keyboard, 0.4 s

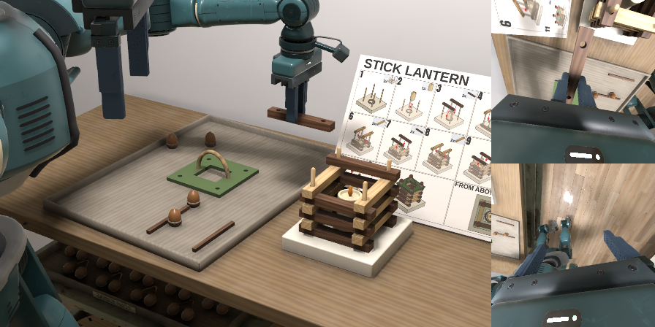R -123 293 784, 0 100 0, -8 0 -100, 110. L 92 609 1462, -1 100 1, -56 0 -83, 19. Base. Camera 799, 0 44 90, 100 1 0

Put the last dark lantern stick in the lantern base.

L> d17 r21 s90 q1 x19
